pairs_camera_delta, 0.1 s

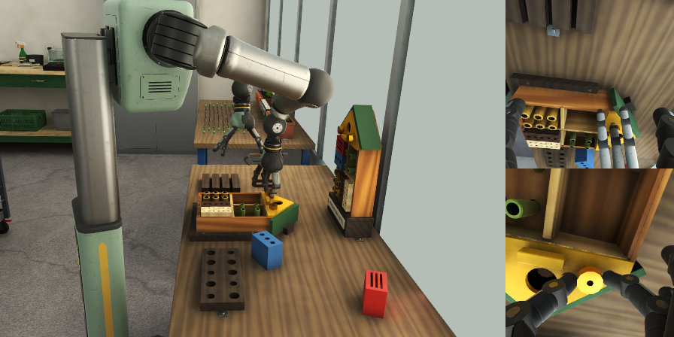R 56 76 1478, -6 93 37, -39 -37 84, 24, tips 0 -22 145, 23 78 145, 0 20 146, -23 80 144. L -37 -62 1604, 1 100 3, 99 -2 15, 126, tips 0 76 145, 23 -102 130, 0 -74 147, -23 -102 129. Base. Camera 659, 4 -94 -33

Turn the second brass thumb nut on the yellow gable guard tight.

R: position x=+2 y=-2 z=+0 rotation rx=+1.4 ry=-25.0 rz=-8.7 grip=+4 thumb thumb_x=+0 thumb_y=-2 thumb_z=+0 index index_x=+0 index_y=+0 index_z=+0 middle middle_x=+0 middle_y=+2 middle_z=+0 ring ring_x=+0 ring_y=+0 ring_z=+0 | L: position x=+0 y=+0 z=+0 thumb thumb_x=+0 thumb_y=+0 thumb_z=+0 index index_x=+0 index_y=+0 index_z=+0 middle middle_x=+0 middle_y=-1 middle_z=-1 ring ring_x=+0 ring_y=+0 ring_z=+0 | base forward=+0 left=+0 turn_left=+0.0
